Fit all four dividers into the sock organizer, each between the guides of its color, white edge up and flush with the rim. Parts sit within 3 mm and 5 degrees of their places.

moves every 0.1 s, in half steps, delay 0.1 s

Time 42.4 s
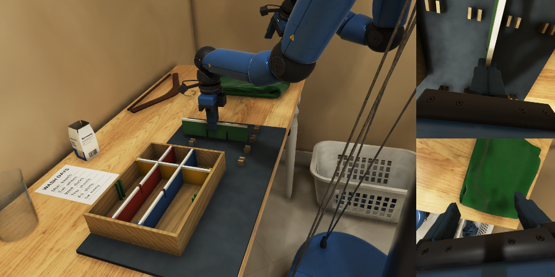C532 R554599566471588538483456588094e618571483 L493635486500600501538500593005e540562422

L496428491498490499500
L489452483500478500500
L484478474500466500500
L479494462500452500500
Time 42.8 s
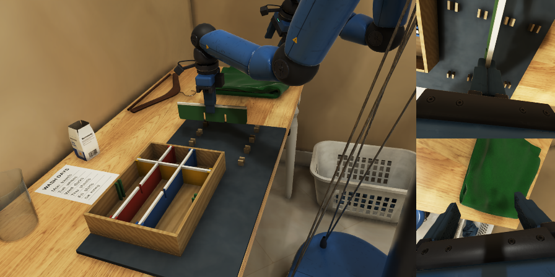C532 R555599566471588538483456588094e618571483 L492620484500600500529500596005e540563420

L475498453500444500500
L474498450500440500500
L474500450500440500500
L474500450500440500500
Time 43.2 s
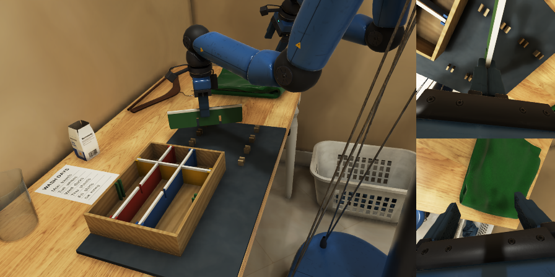C532 R554599566471588538483456588094e618571483 L487619474500600501489499599005e541564415

L474500450498440499500
L474500450498438499500
L474500450499438502500
L472498449499440502500
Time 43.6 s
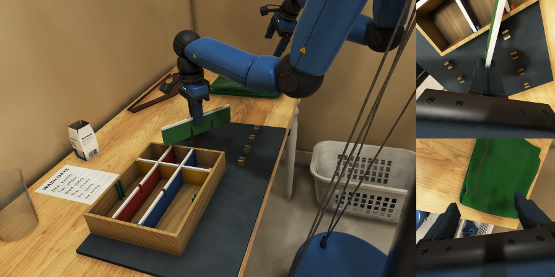C532 R555599566471588538483456588094e618571483 L481619463500600500446500584005e540566410

L472498449500440500500
L474500450500440500500
L475500453500440500500
L473498452500438500500
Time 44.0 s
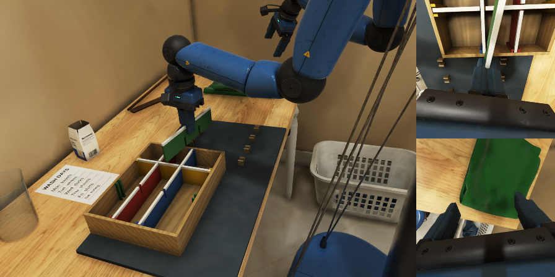C532 R555599566471588538483456588094e618571483 L475619452500600500414500551005e540566406

L474498450500438500500
L474500450498440499500
L474500450498440499500
L474498450499440502500
